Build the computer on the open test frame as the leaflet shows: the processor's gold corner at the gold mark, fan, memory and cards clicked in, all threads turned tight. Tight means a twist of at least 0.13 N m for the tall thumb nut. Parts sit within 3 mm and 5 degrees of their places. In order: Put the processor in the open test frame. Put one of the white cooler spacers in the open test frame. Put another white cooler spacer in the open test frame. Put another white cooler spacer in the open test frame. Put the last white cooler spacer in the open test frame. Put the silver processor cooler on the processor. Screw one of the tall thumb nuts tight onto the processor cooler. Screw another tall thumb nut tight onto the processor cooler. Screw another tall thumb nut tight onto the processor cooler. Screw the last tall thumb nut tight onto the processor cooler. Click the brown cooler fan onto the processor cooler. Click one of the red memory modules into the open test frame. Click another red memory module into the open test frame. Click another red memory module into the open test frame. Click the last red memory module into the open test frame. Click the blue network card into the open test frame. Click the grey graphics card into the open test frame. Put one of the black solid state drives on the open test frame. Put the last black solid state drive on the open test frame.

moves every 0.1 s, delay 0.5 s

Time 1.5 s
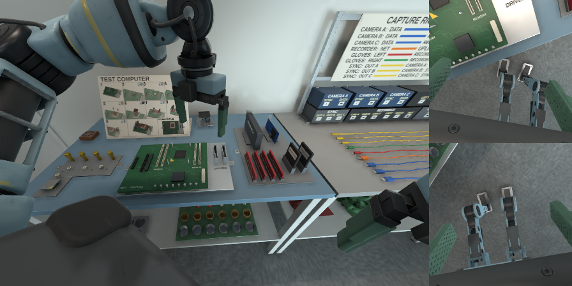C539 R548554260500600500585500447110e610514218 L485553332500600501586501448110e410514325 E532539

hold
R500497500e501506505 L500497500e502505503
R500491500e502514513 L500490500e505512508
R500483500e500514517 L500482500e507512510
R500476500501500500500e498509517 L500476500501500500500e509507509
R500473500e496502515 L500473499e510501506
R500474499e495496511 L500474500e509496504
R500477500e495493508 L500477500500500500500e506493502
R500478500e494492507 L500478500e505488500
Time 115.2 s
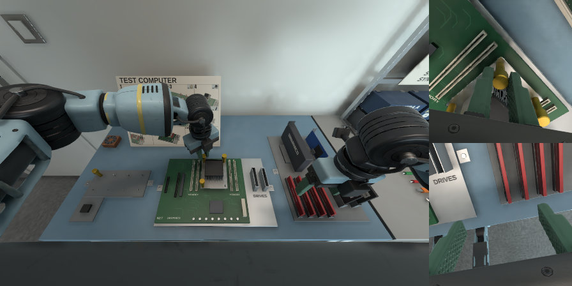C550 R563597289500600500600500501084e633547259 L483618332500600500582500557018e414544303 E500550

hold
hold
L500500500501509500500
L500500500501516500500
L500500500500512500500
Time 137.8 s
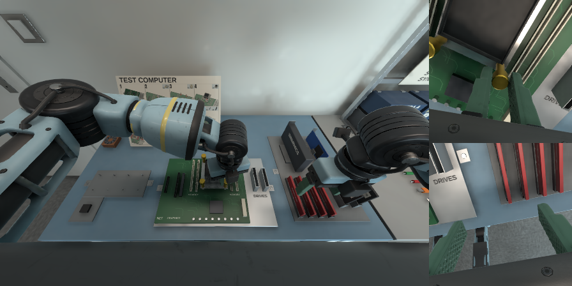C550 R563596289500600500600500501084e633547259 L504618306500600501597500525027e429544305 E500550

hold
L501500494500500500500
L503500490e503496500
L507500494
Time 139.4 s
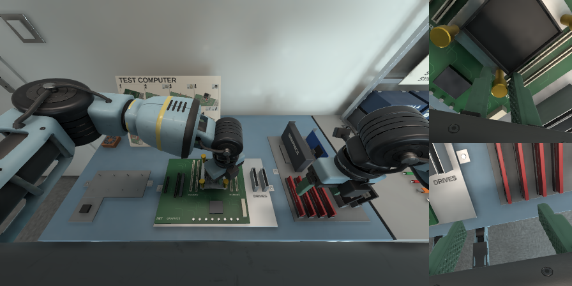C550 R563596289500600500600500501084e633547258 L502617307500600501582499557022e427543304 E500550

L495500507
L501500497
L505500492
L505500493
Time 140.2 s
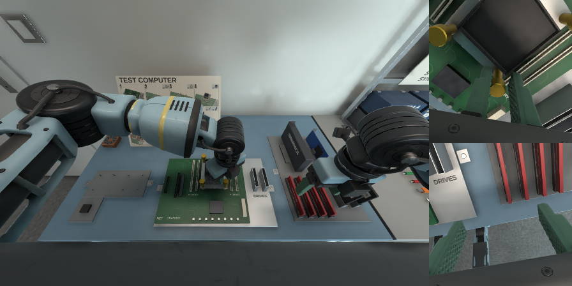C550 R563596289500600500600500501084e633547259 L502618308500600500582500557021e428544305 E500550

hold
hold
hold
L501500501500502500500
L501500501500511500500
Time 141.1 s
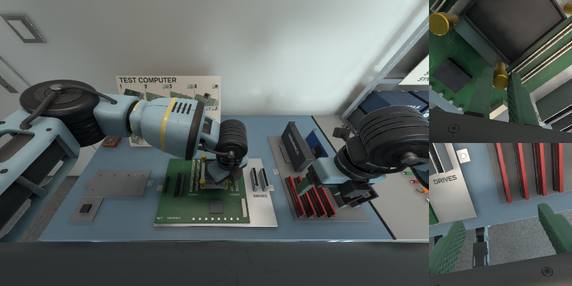C550 R563596289500600500600500501084e633547259 L504618306500600500582500557018e429544305 E500550

L501500501500501500510
L501500501500500500508
hold
hold
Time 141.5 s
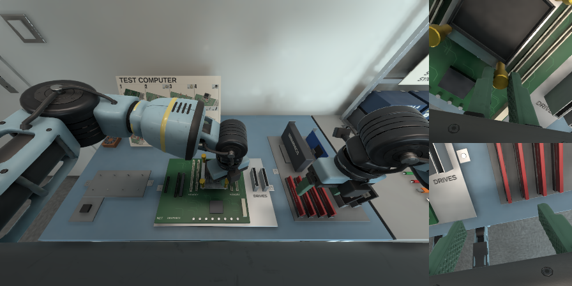C550 R563596289500600500600500501084e633547259 L504618306500600500591500541018e429544305 E500550

L499498499
L499487499501501500500
L496476502502502500500e495481499
L481474508504504501500
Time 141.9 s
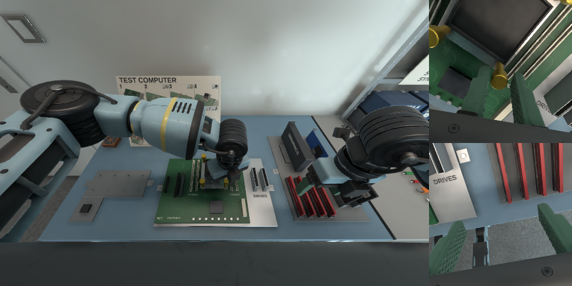C550 R563596289500600500600500501084e633547259 L504618306500600500591500541026e429544305 E500550

L464480514505505501500
L453492517505505501500
L450500519505505501500
L450504519505505501500
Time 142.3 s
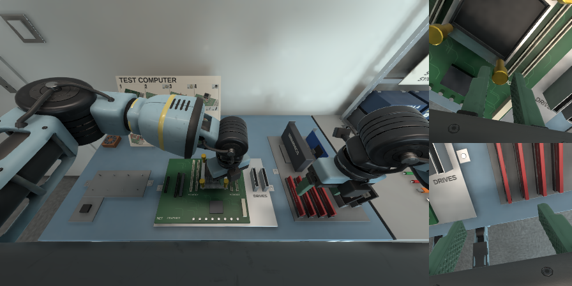C550 R563596289500600500600500501084e633547259 L504614306500600501592499540026e429543305 E500550

L451505519505505501500
L451505519505504501500e458498483
L450505520505504501500e461498481
L450505520505505501500e460500478
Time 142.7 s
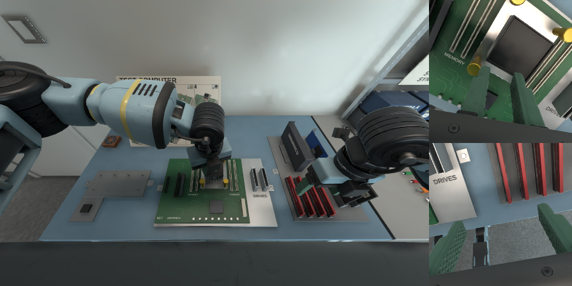C550 R563597289500600500600500501084e633547259 L488608312499600508594498533026e416536303 E500550

L451505519505505501500e462502476
L450505519505504501500e465504475
L450505519505504501500e466503473
L450505519505505501500
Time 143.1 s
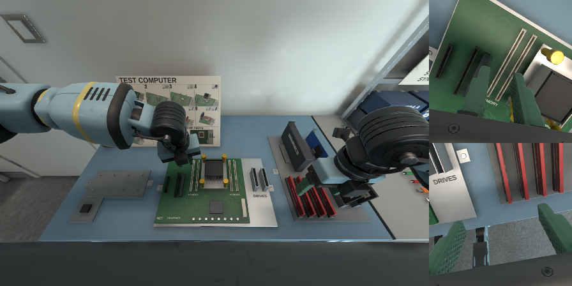C550 R563596289500600500600500501084e633546259 L466609320499599516596497526026e396535296 E500550

L451503520505505501500
L451505520505504501500
L451504520506504501500
L450505519506505501500
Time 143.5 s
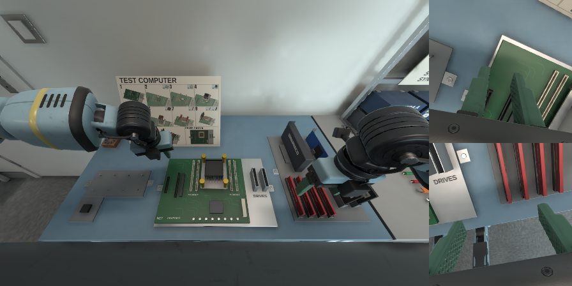C550 R563597289500600500600500501084e633546259 L444612328499597523598497519026e380536286 E500550

L450505519505505501500e484503477
L451504520505504501500e487502480
L451504520505504501500e490503484
L451506519505505501500e491505485
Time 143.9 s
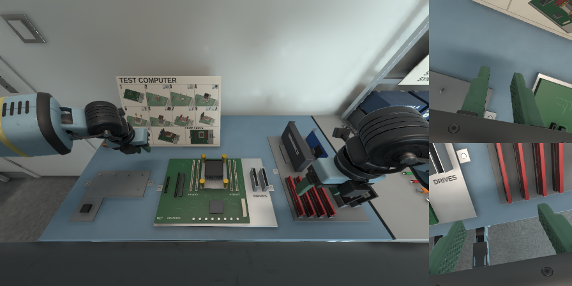C550 R563597289500600500600500501084e633547259 L423614337499595530599497512026e367539274 E500550

L451503520506505501500e493503487
L451504519506504501500
L453504518505504501500
L462504514504504501500
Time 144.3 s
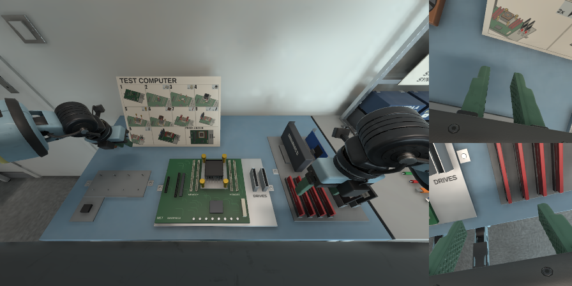C550 R563597289500600500600500501084e633547259 L404616344500593536600498505026e360541265 E500550

L473501511504503501500
L486501505
hold
hold
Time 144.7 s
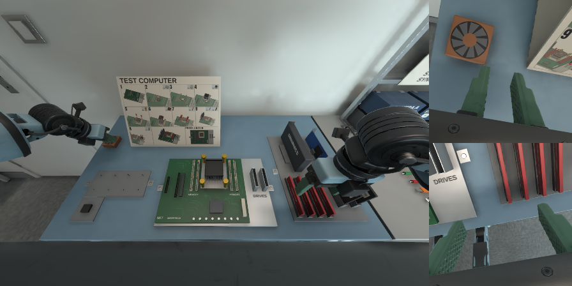C550 R563597289500600500600500501084e633547259 L382618352502590543600499498026e357543260 E500550

hold
hold
L500503502500500500540
L500507504500500500540
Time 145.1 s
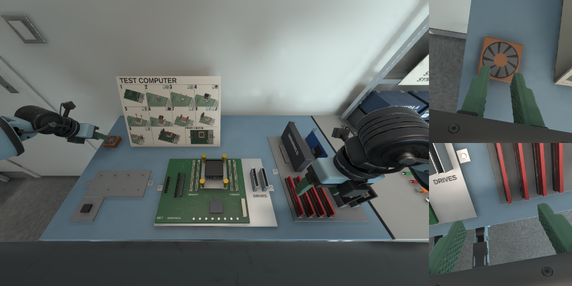C550 R563597289500600500600500501084e633547259 L370619356503588547600500493026e357545259 E500550

L500509505500500500540
L501509505500500500534
L501508504
L500508504
L500508504
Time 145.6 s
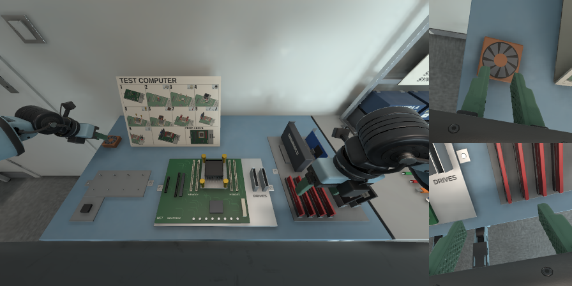C550 R563597289500600500600500501084e633547259 L370619356503588547600500494026e357545259 E500550

L500509505
L501510506
L501512506
L501513507
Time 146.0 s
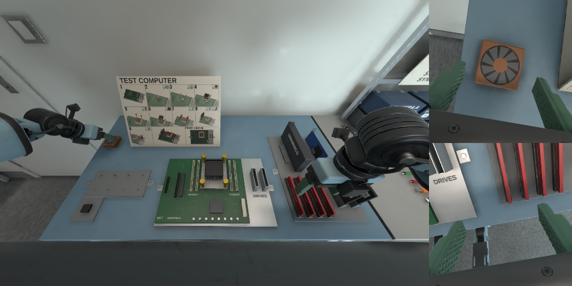C550 R563597289500600500600500501084e633547259 L370623358503588547600500494080e359546262 E500550

L500514508
L500509505
hold
hold
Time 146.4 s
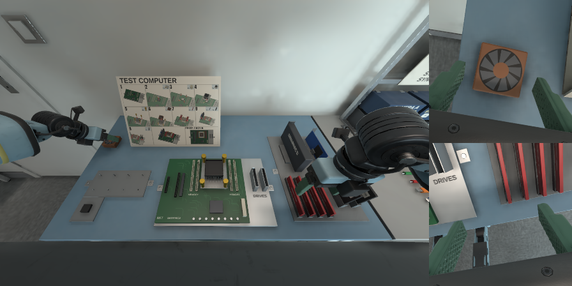C550 R563597289500600500600500501084e633547259 L370627360503588547600500493080e360548265 E500550

hold
hold
L500500500500500500460
L500500500500500500460
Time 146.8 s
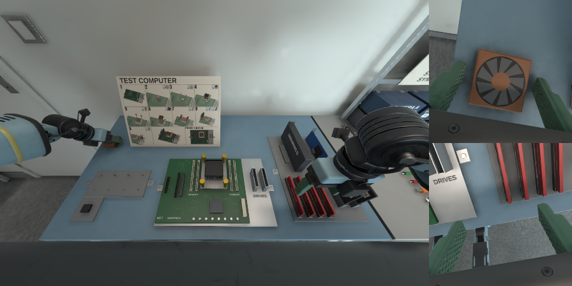C550 R563597289500600500600500501084e633547259 L370632363503588547600500493080e363551268 E500550

L500500500500500500460
L500500500500500500490
L500500500500500500490
L500500500500500500490
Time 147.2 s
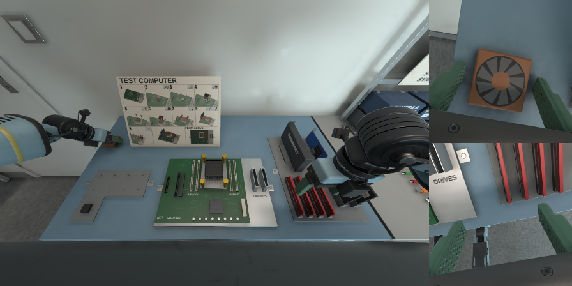C550 R563597289500600500600500501084e633547259 L371632363503588547600500493080e363551268 E500550

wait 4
L500487499
L502473498e494485492
L510462492500499500500
L520460484
L529464478500499500500
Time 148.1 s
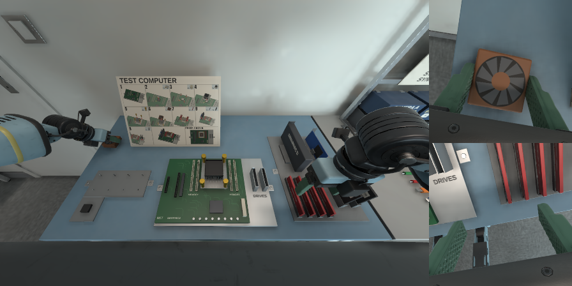C550 R563597289500600500600500501084e633547259 L371633363503588547600500493059e363551268 E500550

L536474474
L542482474
L545488476499499499500
L548492478e501494502
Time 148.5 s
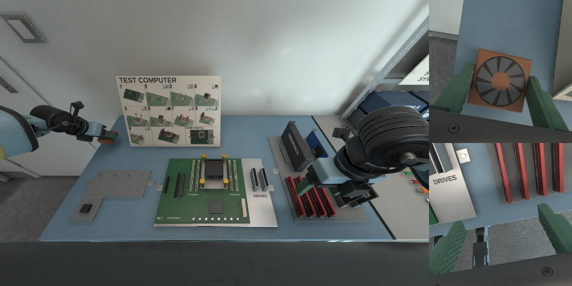C550 R563597289500600500600500501084e633547259 L373620361502588547600500494059e360545265 E500550

L549495479e505494509
L550496480500500500500e507495513
L550496482500499500500
L551496484
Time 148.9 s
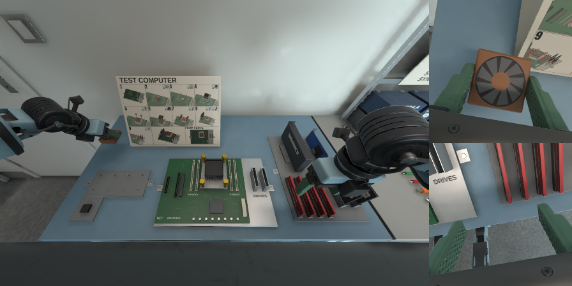C550 R563597289500600500600500501084e633547259 L390609350502588548600500495059e356541257 E500550

L551496485
L551496485500500500500e522494530
L551496486e526493532
L551496486500499500500e531494534
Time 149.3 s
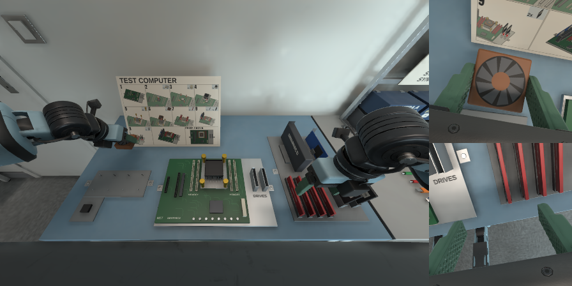C550 R563597289500600500600500501084e633547259 L411607342502588548600500497059e358539260 E500550

L551495487
L551496487
L551495487
L551496487
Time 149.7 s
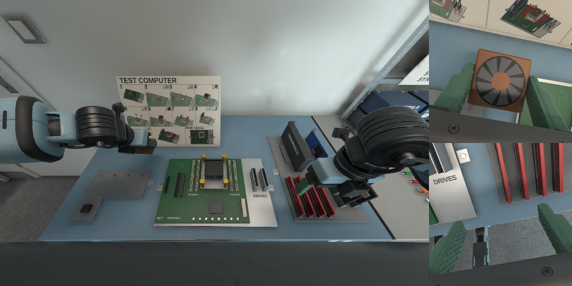C550 R563597289500600500600500501084e633547259 L433605335501588548600500498059e365537272 E500550

L551495487500499500500e548495527
L551496486e551495524
L550497486
L549503485
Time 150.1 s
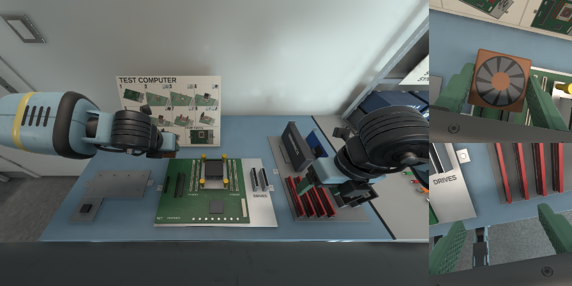C550 R563596289500600500600500501084e633547259 L455603330501588548600499499059e380535286 E500550

L544510486500499500500
L529517491
L513519496
L502514499
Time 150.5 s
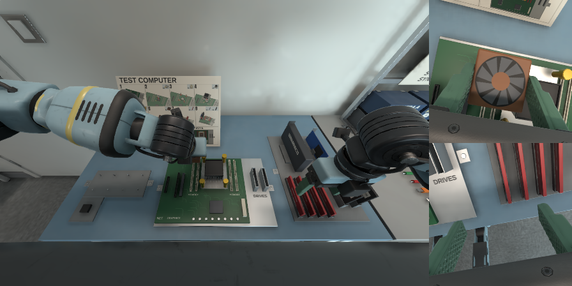C550 R563597289500600500600500501084e633547259 L477601324500588548600500500059e400534298 E500550

hold
hold
hold
L501502500
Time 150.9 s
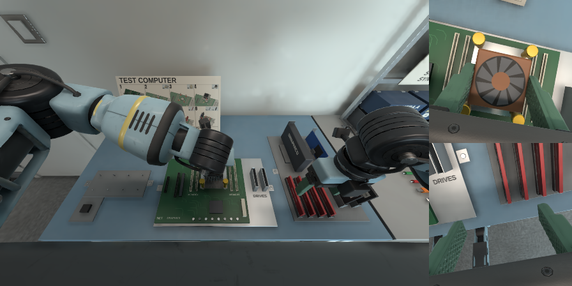C550 R562597289500600500600500501084e632547259 L493606320500588548600500501059e419537304 E500550

L501505500500501500500
L501506500
L500506500
L500506500
